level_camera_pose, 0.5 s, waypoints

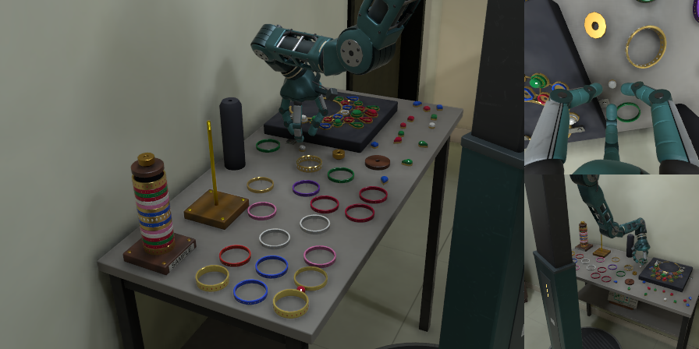R 63 689 1418, 0 100 1, -96 1 -29, 33, tips 0 -25 153, 22 13 153, -22 12 152. Base. Camera 739, -2 49 87, 100 5 0
R516672604500600501404501471033t500500500i500500500m500500500 B500500500

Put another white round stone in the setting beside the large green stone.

R516673605500600500404500471034t500499500
